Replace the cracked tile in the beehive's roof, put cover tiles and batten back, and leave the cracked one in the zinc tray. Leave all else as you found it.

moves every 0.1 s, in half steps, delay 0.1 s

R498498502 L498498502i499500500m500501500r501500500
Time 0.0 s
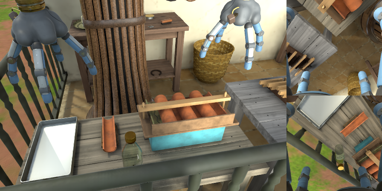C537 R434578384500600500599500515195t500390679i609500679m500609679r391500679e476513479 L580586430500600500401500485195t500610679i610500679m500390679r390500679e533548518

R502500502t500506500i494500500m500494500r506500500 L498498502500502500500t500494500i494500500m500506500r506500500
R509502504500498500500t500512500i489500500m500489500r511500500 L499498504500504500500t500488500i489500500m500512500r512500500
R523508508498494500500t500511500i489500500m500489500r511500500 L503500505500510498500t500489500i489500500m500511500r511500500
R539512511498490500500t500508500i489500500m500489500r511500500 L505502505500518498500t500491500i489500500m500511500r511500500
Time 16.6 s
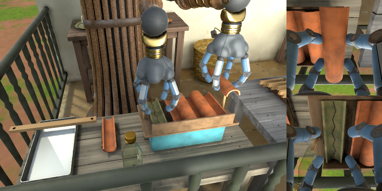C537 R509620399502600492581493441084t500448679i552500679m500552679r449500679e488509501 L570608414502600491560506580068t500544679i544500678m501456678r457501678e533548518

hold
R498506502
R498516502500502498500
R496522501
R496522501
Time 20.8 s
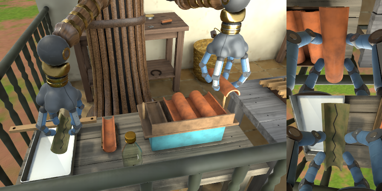C537 R422632381483599498579512440056t500462678i538506677m505537677r462494677e459525475 L570608414502600491559506580068t500544679i544500678m501456678r457501678e533549518

R453562491498500502500e446510463
R476550498498500502500e460506474
R492532500e477504483
R500512502
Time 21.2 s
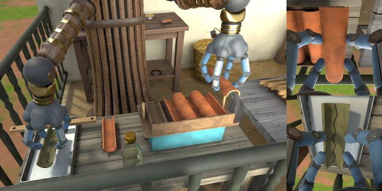C537 R413644379481598498579514440056t500462678i538506677m505537677r462494677e452526470 L570608413502600491560506580068t500544679i544500678m501456678r457501678e533548518

hold
R502498502
hold
hold
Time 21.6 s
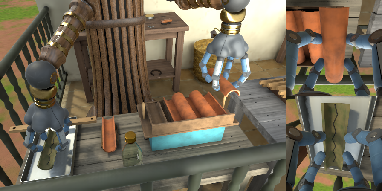C537 R413646379481598497579513440056t500462678i538506677m505537677r462494677e451527470 L570608414502600491559506580068t500544679i544500678m501456678r457501678e533548518

R498506502502498500500
R496514501504494503500
R496524501502494502500
R494528499 Lt501486495m491517494r516492494
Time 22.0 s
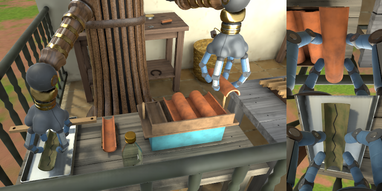C537 R413648379480598498580515442056t500462678i538506677m505537677r462494677e449527469 L570608413502600491560506580068t500544679i544500678m501456678r457501678e533548518

R494522501500498500500
R495516503t500509496i486496494r514504494
R498508502t500503498i493496497m496494497r506504497
Rt500491500i507496500m496508500r492504500
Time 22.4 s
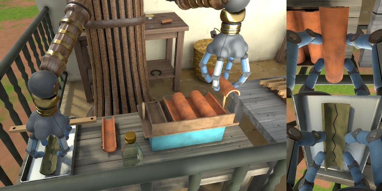C537 R412653379480598498581516443055t500462678i538506677m505537677r462494677e445527466 L570608413502600491560506580068t500544679i544500678m500456678r457501678e533548518

Rt500483501i517496502m496518502r483504502
Rt500481502i520496502m496520503r481504502
Rt500489501i514497501r486503501
Ri505498500m499505500r495502500
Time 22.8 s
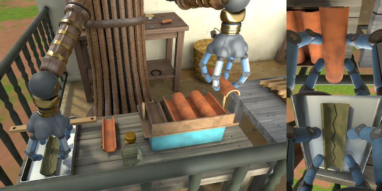C537 R412654379480598498581516443085t500447678i551502679m501551678r449498678e444527466 L570608413502600491559506580068t500544679i544500678m500456678r457501678e533548518

hold
R499496504t500501500
R500486502
R504476503t500498500i503500500m500503500r498500500
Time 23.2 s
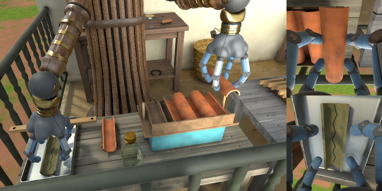C537 R412654379480598498581516443093t500443679i557500679m500556679r443500679e444527466 L570608413502600491560506580068t500544679i544500678m500456678r457501678e533548518

R506464503500500498500t500497500
R509458508501502496500e527490507
R530464516501502492500e534490513
R554476526502502490500t500503500i497500500m500498500r502500500e536494523
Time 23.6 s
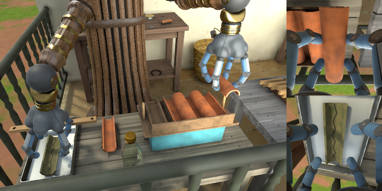C537 R413647379481598498581514443098t500441679i559500679m500559679r442500679e450527469 L570608413502600491560506580068t500544679i544500678m500456678r457501678e533548518

R573486534502502490500t500502500i498500500e539496532
R586494539500502490500t500506499i491500499m500491499r509500499e538494534
R594498540500502490500t500503500i497500500m500497500r503500500e538492534
R592498540502502490500t500505499i493500499m500494499r506500499e535492531
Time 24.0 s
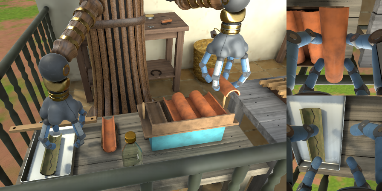C537 R429644386489599499581508442092t500444679i556500679m500556678r444500678e459526478 L570608413502600491559506580068t500544679i544500678m500456678r457501678e533548518

R592500542502502488500t500500501i501500501m500501501r499500501e533492531
R590500541502502488500e531490528
R583500536502500488500e528490524
R571500532502500490500e521492518
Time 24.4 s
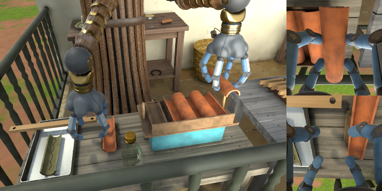C537 R452644396498600500581502441088t500446679i553500679m500553679r447500679e469524488 L570608413502600491559506580068t500544679i544500678m500456678r457501678e533548518

R547504523501502494500e510494510
R526506513e504496501
R509504506500500498500
Lt501486495r516491494
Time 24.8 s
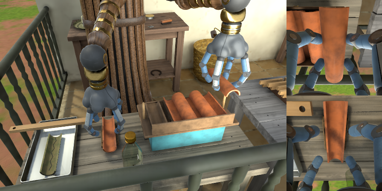C537 R461645399501600500580499440088t500446679i554500679m500554679r446500679e471524491 L570608414502600491559506580068t500544679i544500678m500456678r457501678e533548518

hold
hold
R500508502
R498516502
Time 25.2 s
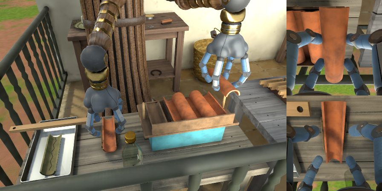C537 R462645399501600500580499440088t500446679i554500679m500554679r446500679e471524491 L570608413502600491560506580068t500544679i544500678m501456678r456500678e533548518

R496522501
R498522502
R498520502
R498516502500500498500
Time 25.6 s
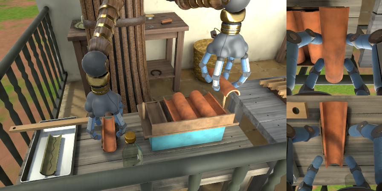C537 R462651399501600500580499440088t500446679i554500679m500554679r446500679e468525488 L570608413502600491559506580068t500544679i544500678m501456678r456500678e533548518

hold
hold
hold
Rt500504500i496500500m500497500r503500500
Rt500509500i491500500m500491500r509500500
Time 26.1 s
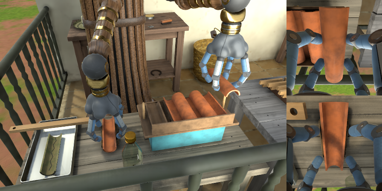C537 R462652399502600501580499440088t500446679i554500679m500554679r446500679e467525487 L570608413502600491559506580068t500544679i544500678m501456678r456500678e533548518

Rt500513500i487500500m500488500r512500500
Rt500508500i492500500m500492500r508500500
Rt500503498i495500498m500495498r505500498
Rt500503497i495499497m500495497r505501497
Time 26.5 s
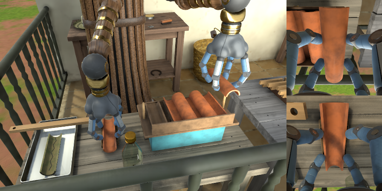C537 R462652399502600501580499440070t500455680i545501680m500545680r455500679e467525487 L570608413502600491560506580068t500544679i544500678m501456678r456500678e533548518

Rt500508497i491499497m500491497r508501497
Ri492499498m500492498r508501498
Rt500506499i491499498m499492498r509501498
R498490502t500506499i491499498m499491498r510501498
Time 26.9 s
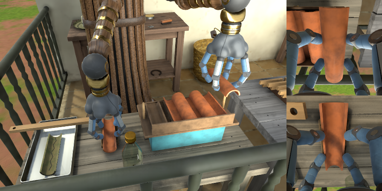C537 R462651399502600501580499440061t500460678i541501678m502541678r458499678e467525487 L570608413502600491560506580068t500544679i544500678m501456678r456500678e533548518

R497476504t500507498i490499497m498490497r511502497
R502452502498500500500i489498496m498489497r511502496e525488517
R504430503t500508497i488498495m498489496r512502495e536480525
R515414505498498500500i487497495m497488495r513503495e541476530
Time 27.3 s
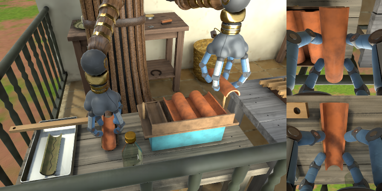C537 R462646399502600500580498440059t500460678i539503678m503539678r460497678e470524490 L570608413502600491560506580068t500544679i544500678m501456678r456500678e533548518

R528408505496498499500t500509497i487496495m497487495r514503495e543472531 Lt501486494m490517493
R541410508t500510496i486496494r515504494e545468529 Lt501486494
R551412508498500500500t500511496i485495494m496486494r515504494e544466527 Lt501486495
R558414507498500500500e542464526
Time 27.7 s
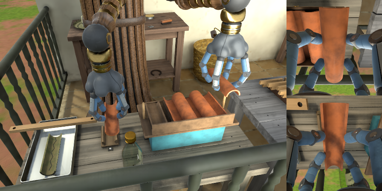C537 R470625401503600497581496441058t500461678i538505678m504538677r461496678e482517501 L570609414502600491559506580068t500544678i544500678m500456678r456500678e533548518

R562416508498500500500e540462524
R570426507498500500500e537462519
R580440505496500499500e534464515
R591460501e528468505
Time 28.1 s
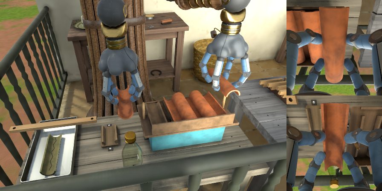C537 R484608402503600495581494441056t500461678i537506677m504538677r462494677e491509507 L570608413502600491560506580068t500544678i544500678m500456678r456500678e533548518

R596480498498500500500e519474495
R584506496496500497500e508484487
R566530494
R540550495
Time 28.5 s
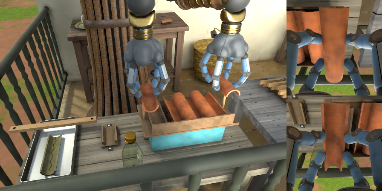C537 R504607401504600493580493441056t500462678i537506677m504537677r462494677e493505505 L570608413502600491559506580068t500544678i544500678m500456678r456500678e533548518

R517560497
R500550498
R498530500
R496512501
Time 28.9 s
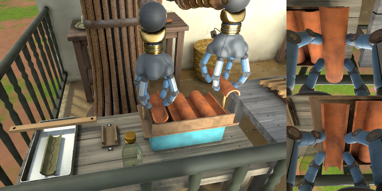C537 R509617400504600493580493441056t500461678i537506677m504537677r462494677e490508501 L570608413502600491560506580068t500544678i544500678m500456678r456500678e533548518

hold
R498498502
hold
R498498502
R498500502500498500500
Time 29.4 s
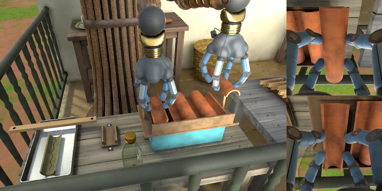C537 R508619400504600492580492441056t500461678i537506677m504537677r462494677e489509501 L570608414502600491559506580068t500544678i544500678m500456678r456500678e533548518

R498504502500496502500
R498512502502498502500
R498520502502498502500e494500477
R498522502
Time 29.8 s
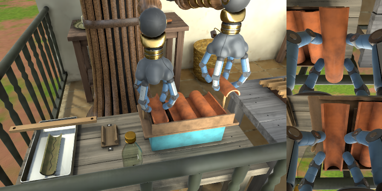C537 R508621399503600493581493442056t500461678i537506677m504537677r462494677e488510499 L570608413502600491560506580068t500544678i544500678m500456678r456500678e533548518

R500520500
R500516502
R498512502i486496494m496487495r514504494
Rt500504497i492496496m496493497r508504496
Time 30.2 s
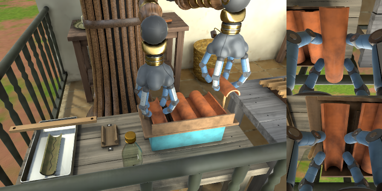C537 R509626399503600494582494443056t500461678i537506677m504537677r462494677e487511497 L570608413502600491560506580068t500544678i544500678m500456678r456500678e533548518

Rt500494500i505496500m496506501r495504500
Rt500486501i515496502m496515502r486504502
Rt500485502i517496502m496517502r484504502
Ri512496501m498513501r487504501
